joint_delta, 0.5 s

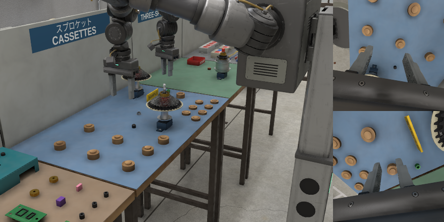R joints 104 24 -126 84 -61 16 78, 591 -254 144, 0 0 -100, 95 -30 0, 29. L joints 116 32 -124 111 -64 14 76, 499 252 217, 0 0 -100, 100 0 0, 60. Torso joints 825. Base. Camera -190 1253 648, 43 -82 -38, -89 -46 0

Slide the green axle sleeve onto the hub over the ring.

R377517505247508529111500 L499500500499501499499500 T501 B500500500
